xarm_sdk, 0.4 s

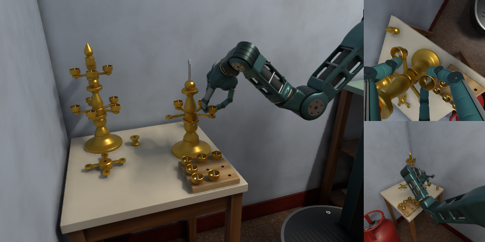R 537 -186 906, 10 -37 -92, 0 93 -37, 56, tips 0 -56 152, 12 7 153, -34 19 153. Base. Camera 890 656 1252, -25 -88 -41, -96 28 -3
arm.set_servo_cartesian([537.0, -186.5, 906.3, -158.2, 5.5, -178.1])
arm.set_gripper_position(321)
arm.move_thumb(0.0, -55.6, 152.3)
arm.move_index(12.3, 7.1, 153.5)
arm.move_middle(-33.6, 19.4, 153.0)
base.move(0.0, 0.0, 0.0)

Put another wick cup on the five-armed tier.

arm.set_servo_cartesian([533.9, -191.6, 897.3, -158.2, 5.5, -176.1])
arm.set_gripper_position(233)
arm.move_thumb(0.0, -55.8, 152.6)
arm.move_index(8.8, 4.8, 151.9)
arm.move_middle(-28.3, 16.8, 152.0)
base.move(0.2, 0.0, 0.0)
